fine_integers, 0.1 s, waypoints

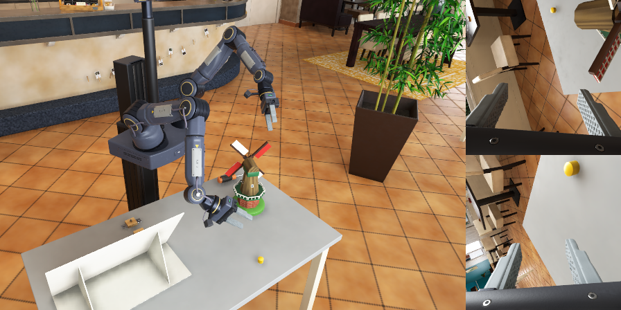R 651 -309 128, 75 40 -52, -53 -11 -84, 50. L 590 26 388, 50 -58 -64, -35 54 -76, 80. Base. Camera 1037 -1208 1018, -38 76 -52, 88 48 5
65074,-30924,12844,-17712,12589,-5501,5038,58995,2580,38802,-7922,24553,-11023,8014,0,0,0

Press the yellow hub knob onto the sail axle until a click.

66910,-32200,10844,-22080,9291,-8439,5038,60631,625,40302,-14083,23293,-9049,8013,-3,6,-2
